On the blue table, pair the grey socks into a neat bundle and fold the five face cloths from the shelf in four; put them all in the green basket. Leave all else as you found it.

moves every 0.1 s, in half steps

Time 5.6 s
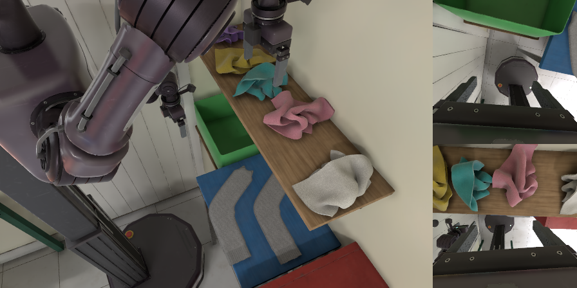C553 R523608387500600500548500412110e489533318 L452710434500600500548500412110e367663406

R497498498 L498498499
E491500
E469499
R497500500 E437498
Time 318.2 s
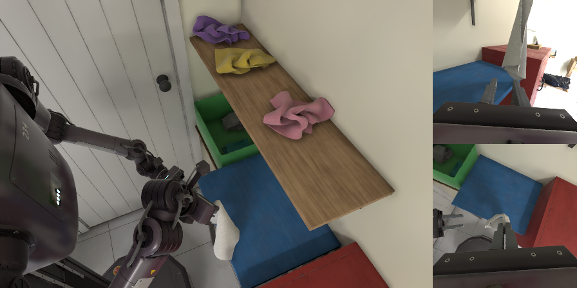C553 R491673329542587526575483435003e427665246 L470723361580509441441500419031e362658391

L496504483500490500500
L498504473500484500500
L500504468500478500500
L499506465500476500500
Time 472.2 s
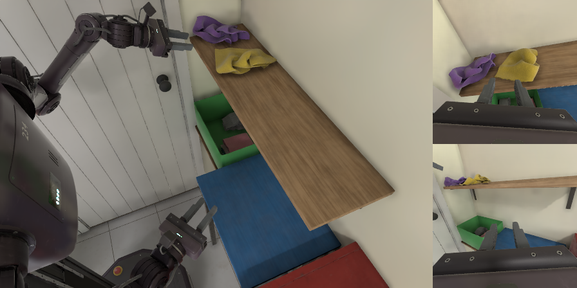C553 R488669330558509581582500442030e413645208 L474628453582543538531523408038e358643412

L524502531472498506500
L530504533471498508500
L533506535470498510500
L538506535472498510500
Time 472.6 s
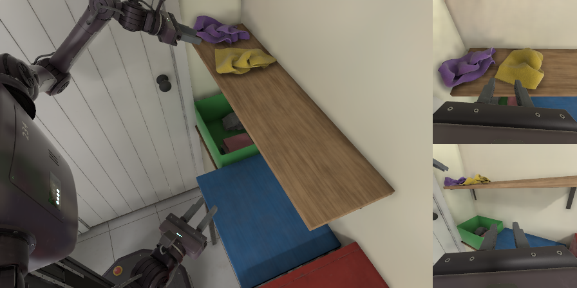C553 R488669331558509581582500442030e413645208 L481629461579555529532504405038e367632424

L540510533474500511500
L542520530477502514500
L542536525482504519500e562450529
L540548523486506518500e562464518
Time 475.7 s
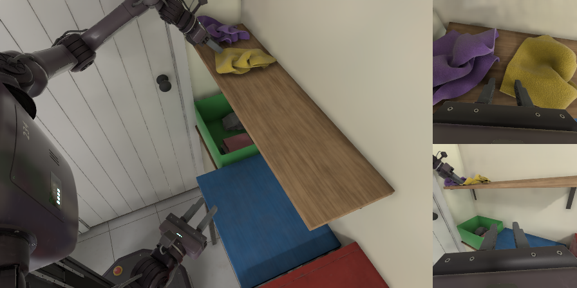C553 R488669331558509581582500442030e413645208 L497649473567574511530488405038e389621432

L499502497
L499504497
L497506497
L497508497
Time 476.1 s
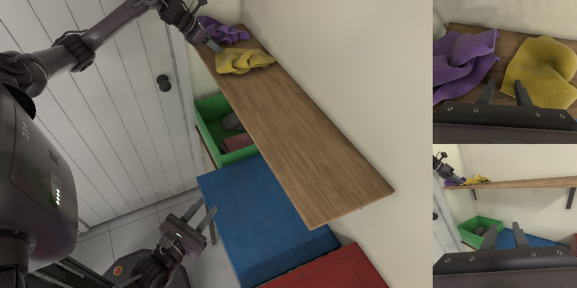C553 R488669330558509581582500442030e413645208 L497649473567573512530488405038e388621432

L497510497
hold
hold
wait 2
L497510497497500503462
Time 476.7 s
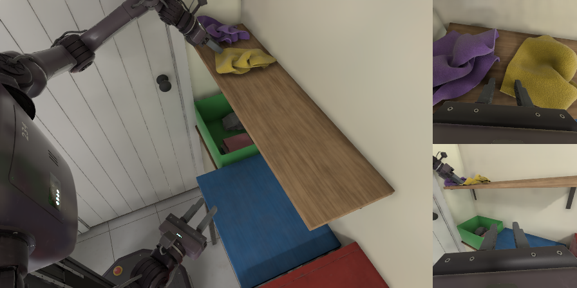C553 R488669330558509581582500442030e413645208 L497650473567573512529488405037e388621432

hold
L497508497
L498508495499500502500
hold
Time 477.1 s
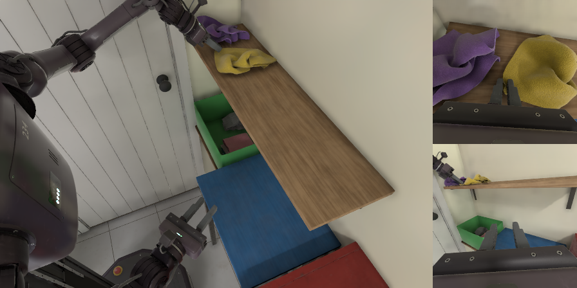C553 R488669331558509581582500442030e413645208 L497650474567573512529488405003e388621432

L498508495
hold
hold
L497510497
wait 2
L497512497
hold
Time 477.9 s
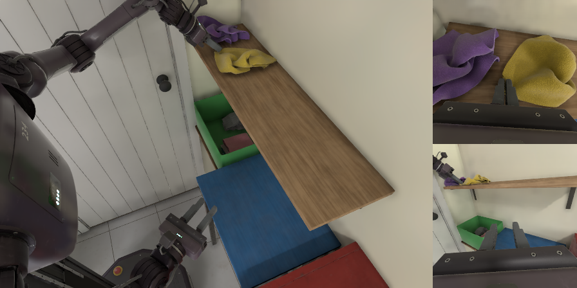C553 R488669330558509581582500442030e413645208 L497650473568573512530488405002e388621432

L497510497
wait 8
L496490499504502500500
L495480496512504498500
L496460494519506495500
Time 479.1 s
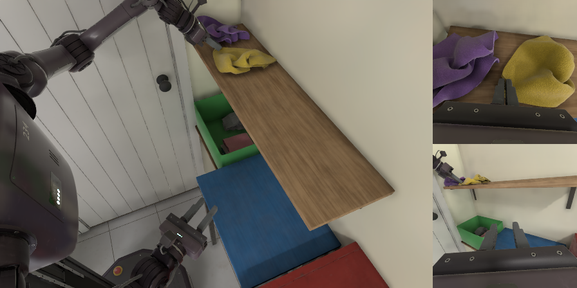C553 R488669331558509581582500442030e413645208 L497648473568572513528491404002e387621433

L495442491525508493500
L492436488529510492500
L494438487529512492500
L496446483526512493500
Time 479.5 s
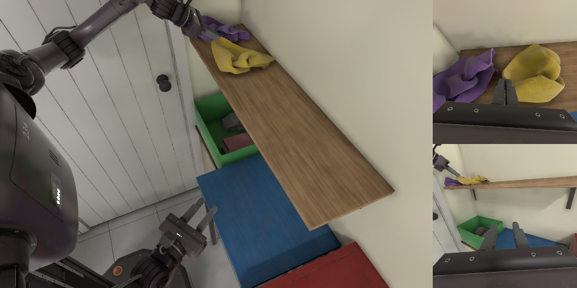C553 R488669330558509581582500442030e413645208 L496635472573565522521510403002e380618434

L495454481526514495500
L496456477526516495500
L495456474524518494500
L493458469524518494500
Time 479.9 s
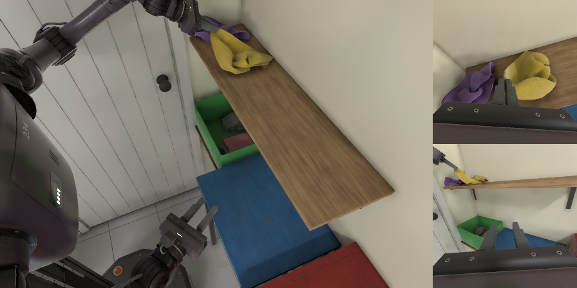C553 R488669331558509581582500442030e413645208 L496626468578557525510527404002e374615434

L493460465526518495500
L493462463525516497500
L496462462525516497500
L497466460525518497500
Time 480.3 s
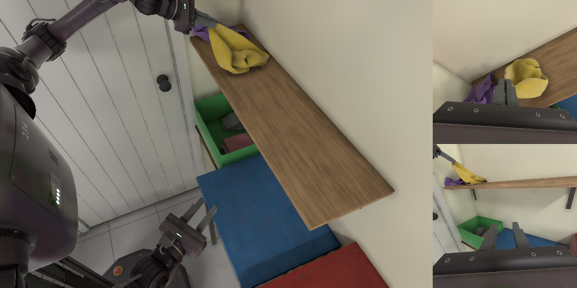C553 R488669330558509581582500442030e413645208 L495618460583550525500545411002e369611434

L496468457526518495500
L494470455526518495500
L492472456525518497500
L492474456523518496500
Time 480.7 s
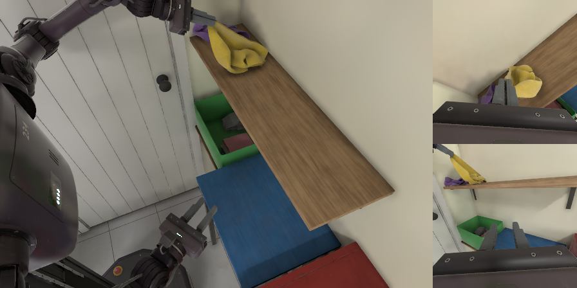C553 R488669331558509581582500442030e413645208 L494611451587543522489561422002e364610434

L494476455523518496500
L496478451523520496500
L496478451522520498500
L495478448522520498500
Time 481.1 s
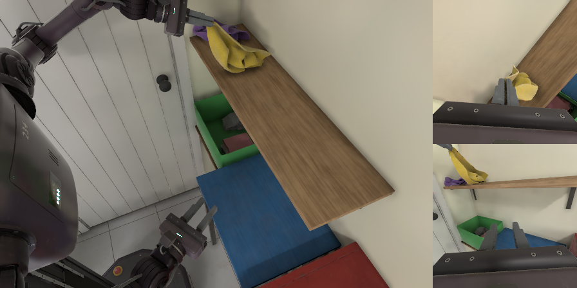C553 R488669331558509581582500442030e413645208 L493607442591538516481574435002e362613432

L494478446522520498500
L494480444522520498500
L495482442522520498500
L495482442522522498500
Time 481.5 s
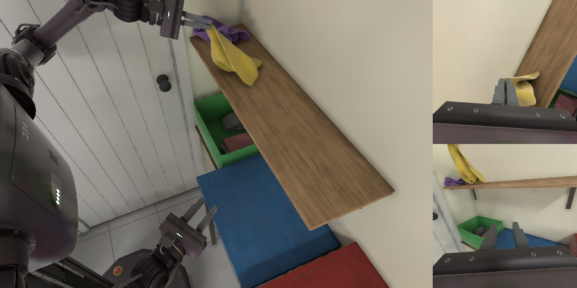C553 R488669330558509581582500442030e413645208 L492602430593535508473584452002e362613432

L496484440522522498500
L496486440523520496500
L495490438523520496500
L493492437522520498500
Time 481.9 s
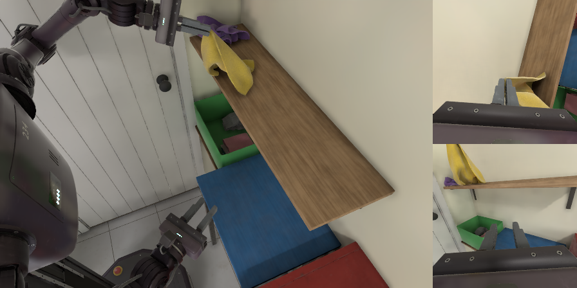C553 R488669331558509581582500442030e413645208 L492600418595532499469591472002e362613432

L494494435522522498500
L493496432519524497500
L493500431512526496500e502492501
L493504426510528497500e501488503
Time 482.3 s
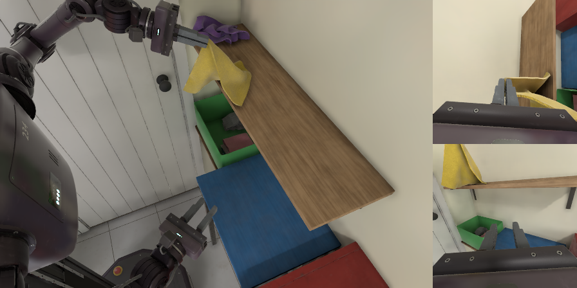C553 R488669330558509581582500442030e413645208 L491600403594531487467594490002e362611433

L492506423510530497500e503488503
L490508423510530497500e500486504
L490510423510528497500
L490510427510526497500
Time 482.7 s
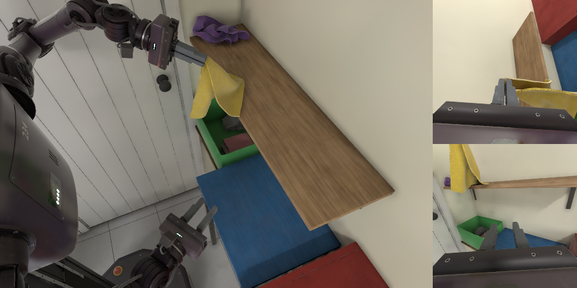C553 R488669330558509581582500442030e413645208 L489602387590531469468595504002e362607434

L492510434508524497500e510486506
L494510450505518498500e516508504
L495506464503512497500e514516501
L495502481503506499500e511508500
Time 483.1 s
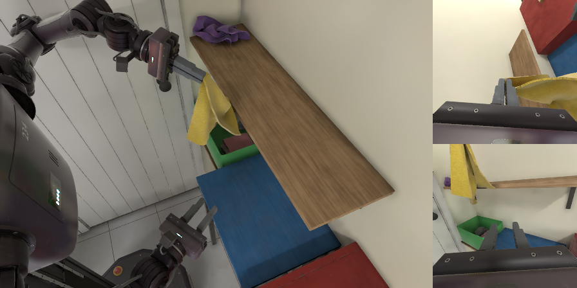C553 R488669330558509581582500442030e413645208 L488604376585531458471595512002e365607435

hold
hold
L497500497
hold
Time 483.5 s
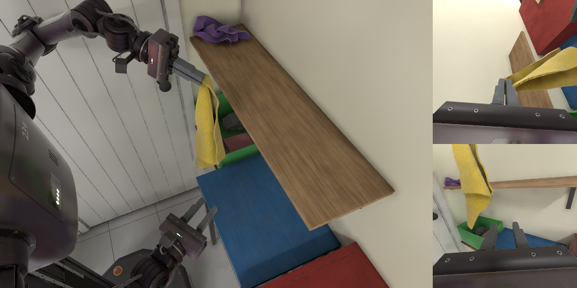C553 R488669330558509581582500442030e413645208 L488604375585532458471595513002e365607435

hold
hold
hold
hold
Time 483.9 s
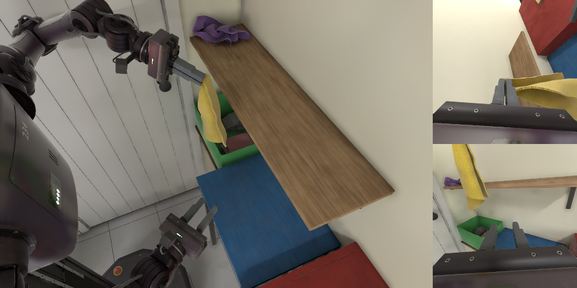C553 R488669330558509581582500442030e413645208 L488604375585532458471595513002e365607435

L498500499
hold
hold
hold
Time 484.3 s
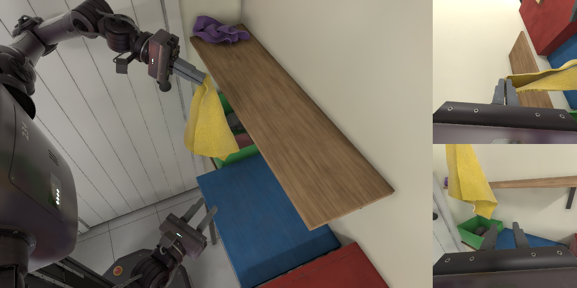C553 R488669330558509581582500442030e413645208 L488604375585532458471595513002e365607435

hold
hold
hold
hold
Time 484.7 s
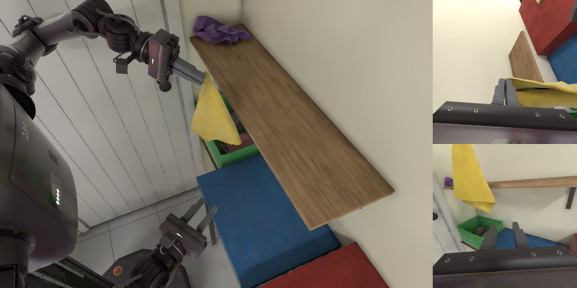C553 R488669330558509581582500442030e413645208 L488604375585532458471595513002e365607435

hold
hold
hold
hold
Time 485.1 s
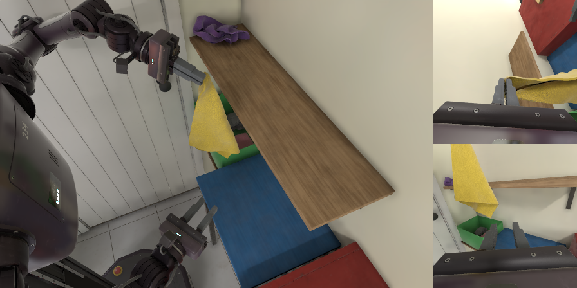C553 R488669330558509581582500442030e413645208 L488604375585532458471595513002e365607435

hold
hold
hold
hold
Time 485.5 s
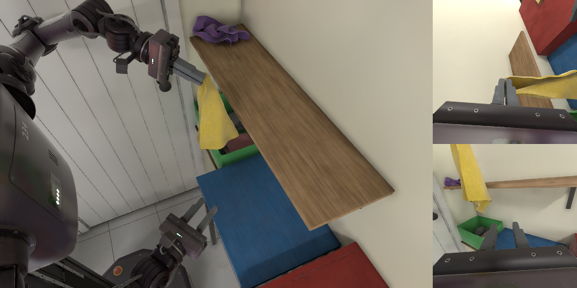C553 R488669330558509581582500442030e413645208 L488604375585532458471595513002e365607435

hold
hold
hold
hold
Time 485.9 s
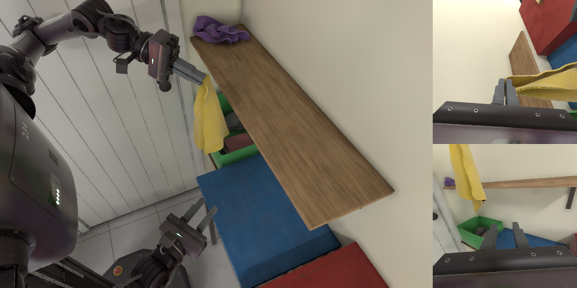C553 R488669330558509581582500442030e413645208 L488604375585532458471595513002e365607435

hold
hold
hold
hold
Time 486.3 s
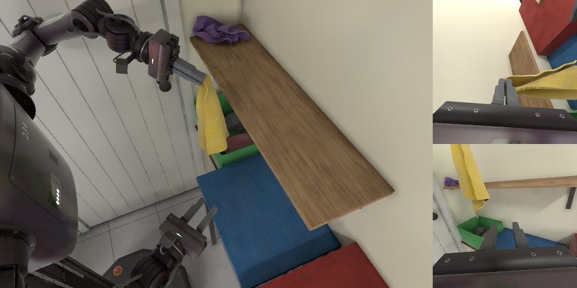C553 R488669330558509581582500442030e413645208 L488604375585532458471595513002e365607435

hold
hold
R498506499e499510502 L497506497e502506501
R498520499e499522502 L497518497e502520501
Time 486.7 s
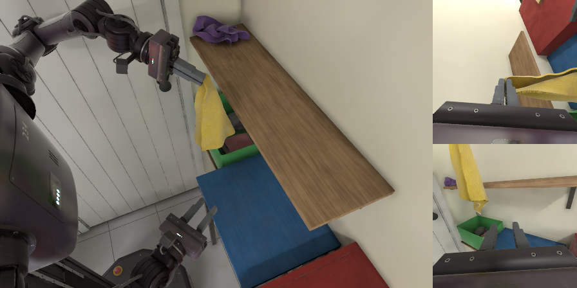C553 R488670331557509581582500442030e413646208 L488605375585532458471595513002e365608435

R499534497e501534503 L496534499e500534500
R499544497e501542503 L496546499e498544499
R499548497e501546503 L497548497e498546499
R499546497e501546503 L499546497e500544500
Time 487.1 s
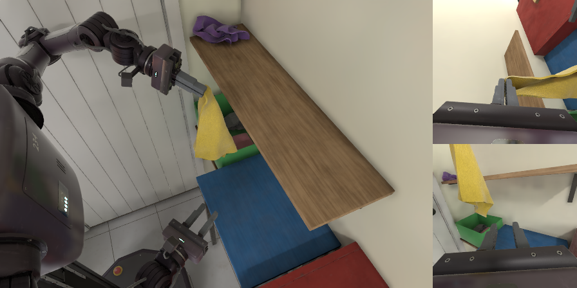C553 R488679330558509581582500442030e413654209 L488615375585532458471595513002e365617434

R499544497e501544503 L498544499e500544500
R498540499e501542503 L496540499e500542500
R498536499e502540501 L497536497e502538501
R497536497e500540500 L497536497e502538501
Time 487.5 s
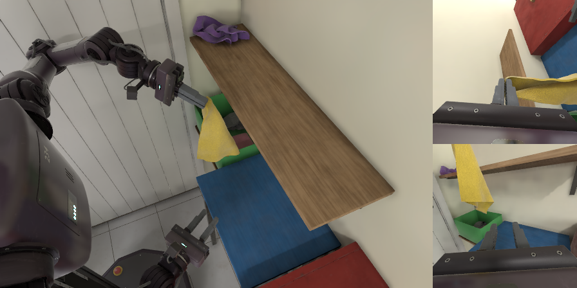C553 R488688331558509581582500442030e413663209 L488624375585532458471595513002e365626434

R497530497e501540498 L496528499e504536501
R499516497e503528499 L496514499e506524502
Re503512499
hold
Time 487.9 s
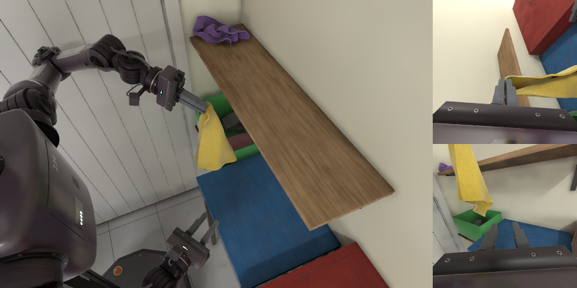C553 R488693330558509581582500442030e413669208 L488628375585531458471595513002e365631435

hold
hold
hold
hold
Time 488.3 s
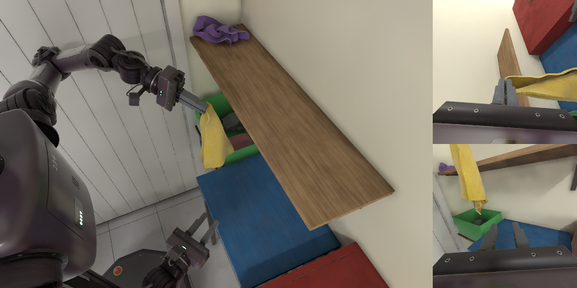C553 R488693330558509581582500442030e413669208 L488628375585531458471595513002e365631435

hold
hold
hold
hold
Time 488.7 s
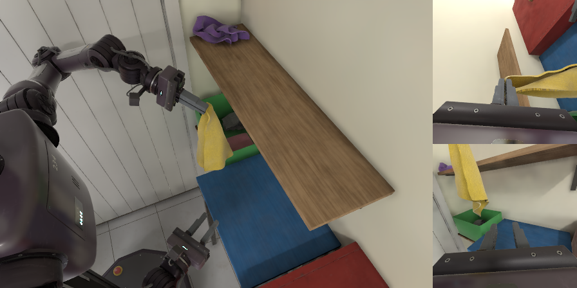C553 R488693330558509581582500442030e413669208 L488628375585532458471595513002e365631435

hold
hold
hold
hold
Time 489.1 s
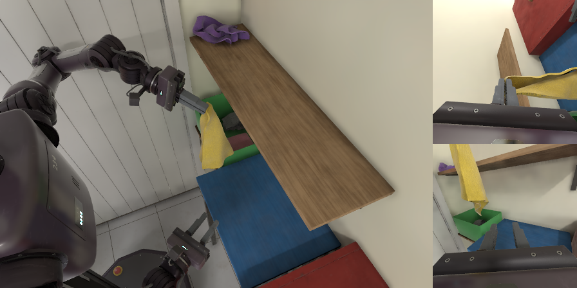C553 R488693330558509581582500442030e413669208 L488628375585532458471595513002e365631435

hold
hold
hold
hold
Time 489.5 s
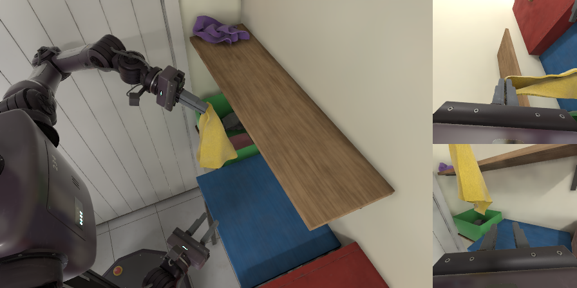C553 R488693330558509581582500442030e413669208 L488628375585532458471595513002e365631435

hold
hold
hold
hold
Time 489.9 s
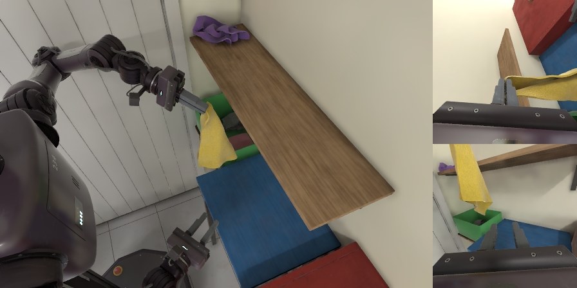C553 R488693330558509581582500442030e413669208 L488628375585532458471595513002e365631435

hold
hold
hold
hold
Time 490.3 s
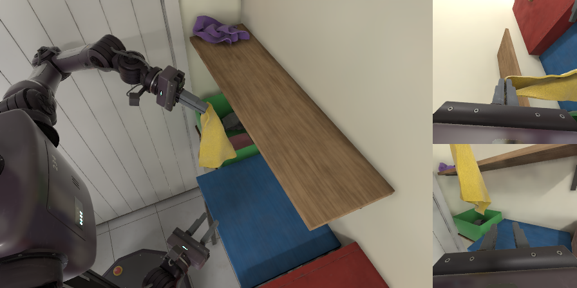C553 R488693330558509581582500442030e413669208 L488628375585532458471595513002e365631435

hold
hold
hold
hold
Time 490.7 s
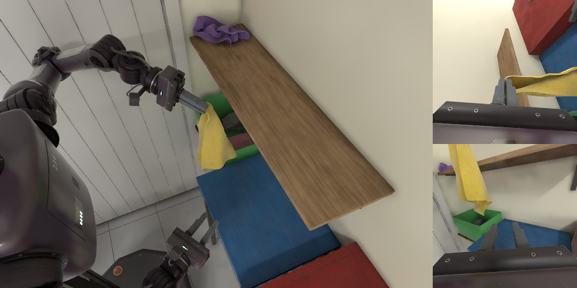C553 R488693330558509581582500442030e413669208 L488628375585532458471595513002e365631435

hold
hold
hold
hold
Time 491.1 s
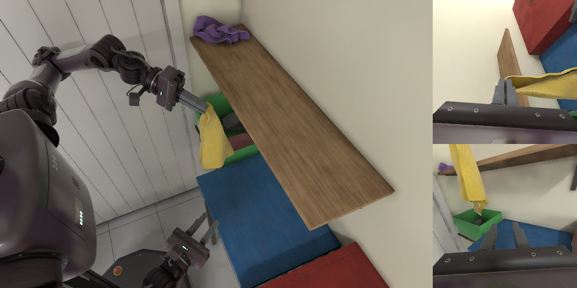C553 R488693330558509581582500442030e413669208 L488628375585532458471595513002e365631435

hold
hold
hold
hold
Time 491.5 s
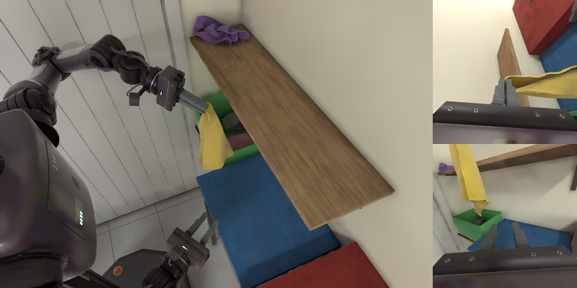C553 R488693330558509581582500442030e413669208 L488628375585532458471595513002e365631435

hold
hold
hold
hold
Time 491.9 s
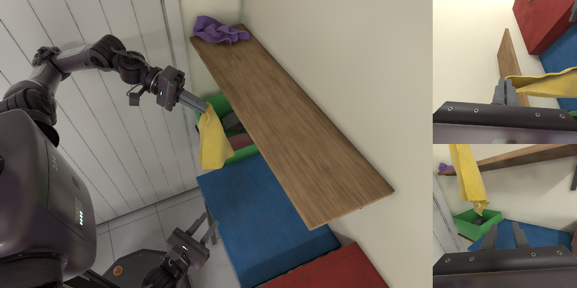C553 R488693330558509581582500442030e413669208 L488628375585532458471595513002e365631435

hold
hold
hold
hold
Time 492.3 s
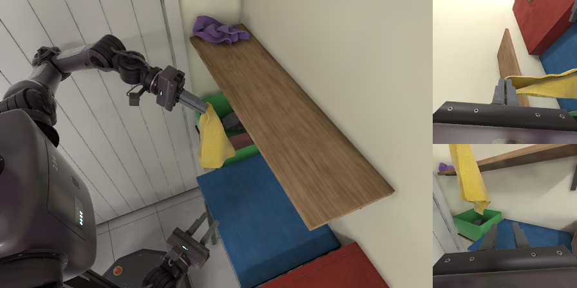C553 R488693330558509581582500442030e413669208 L488628375585532458471595513002e365631435

hold
hold
hold
R498502499500502500497 L500504496
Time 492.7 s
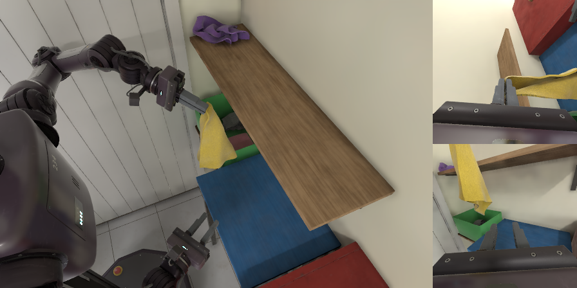C553 R488693330558509581582500442030e413669208 L488628375585532458471595513002e365631435

R499504504501504498497 L503510493502496501500
R498508506501504498500 L507514492502490501500
R500510506500504500500 L508518490500488500500
R500512506500506500500 L511520489500488500500
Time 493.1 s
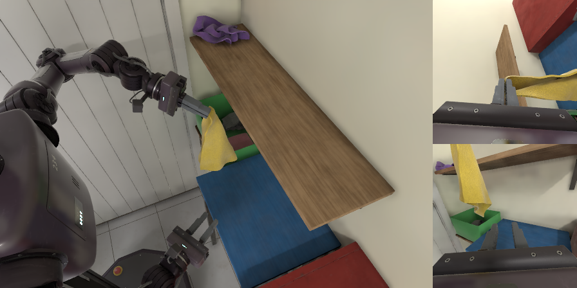C553 R488695332560509580580500440027e412671211 L490631374587532463470595511002e368634435

R498514506500506500500 L511520489500488500500
R497514507500504500500 L509520488502488501500
R499512508500504500500 L509520488502488501500
R500512506500506500500 L509520488502488501500
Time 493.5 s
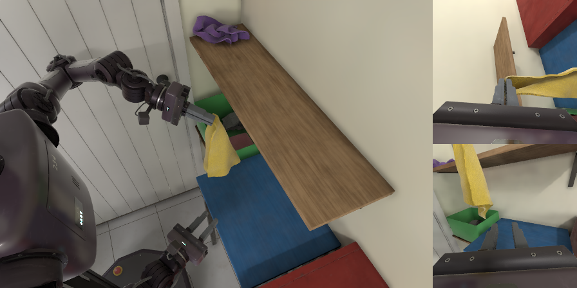C553 R488698334563509577578500437027e410674215 L493636372590533471469595509002e373640434

R500510506500506500500 L509520488500488500500
R498512506500506500500 L509520488500488500500
R498512506500506500500 L509520488500488500500
R500512506500506500500 L509520488502488501500
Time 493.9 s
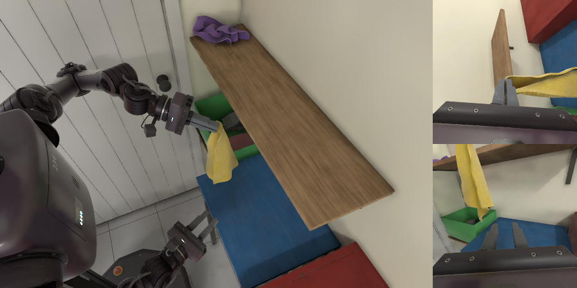C553 R488701336567509574574500433027e407676219 L495641370592533480468594506002e378646432

R499512508500506500500 L509520488502488501500
R499512508 L511520489500488500500
R500512506500504500500 L511520489500488500500
R498512506500506500500 L509520488502488501500
